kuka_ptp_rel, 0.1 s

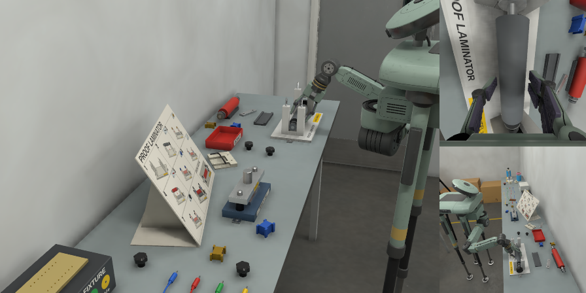R joints 99 82 -67 105 93 -86 82, 647 -343 56, 46 11 -88, 86 20 47, 61. Torso joints 563. Base. Camera -65 1398 735, 50 -76 -41, -84 -54 -3

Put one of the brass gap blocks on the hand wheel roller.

PTP_REL {A1 0.20, A2 0.29, A3 0.61, A4 -0.05, A5 0.49, A6 -0.49, A7 -0.11}
GRIP(45.3)
